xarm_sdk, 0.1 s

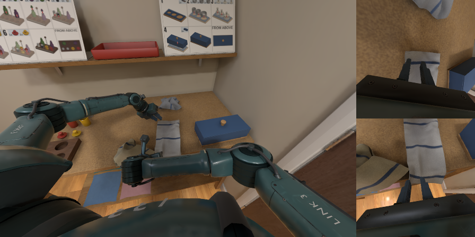R 344 214 91, 62 10 -77, 44 -86 24, 25. L 588 323 91, 41 -36 -84, 14 -89 44, 25. Base. Head 19 41. Camera 109 27 575, 71 24 -66, 32 -95 0
right.set_servo_cartesian([344.1, 213.8, 90.8, 162.5, -35.7, 37.5])
right.set_gripper_position(190)
left.set_servo_cartesian([587.7, 323.3, 91.5, 152.2, -18.0, 18.3])
left.set_gripper_position(190)
base.move(0.0, 0.0, 0.0)
head.move(18.9, 41.4)

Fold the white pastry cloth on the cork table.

right.set_servo_cartesian([338.7, 214.9, 104.5, 162.4, -35.7, 37.5])
left.set_servo_cartesian([581.7, 330.6, 105.2, 152.1, -18.0, 18.3])
base.move(-0.1, 0.1, 0.0)
